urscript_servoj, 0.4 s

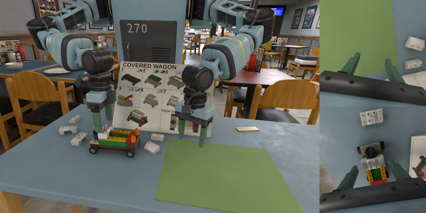R joints 81 23 -90 85 -111 79 -24, 476 -98 102, 0 0 -100, -100 4 0, 79. L joints 89 33 -108 84 -102 63 -158, 491 201 68, 1 0 -100, -55 -83 0, 65. Torso joints 486. Base. Camera 1044 137 401, -92 -7 -37, -9 100 2
servoj([1.4173, 0.4079, -1.5711, 1.4892, -1.9380, 1.3760, -0.4159]) # right
rq_move(71) # right
servoj([1.5619, 0.5755, -1.8763, 1.4649, -1.7791, 1.0974, -2.7525]) # left
rq_move(103) # left
set_torso([0.486])
set_base([0.000, 0.000, 0.0000])

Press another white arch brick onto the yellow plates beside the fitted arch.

servoj([1.3704, 0.6132, -1.5835, 1.6163, -1.9670, 1.3151, -0.4578]) # right
servoj([1.5609, 0.5755, -1.8764, 1.4637, -1.7788, 1.0966, -2.7538]) # left
set_base([0.000, 0.000, 0.0001])
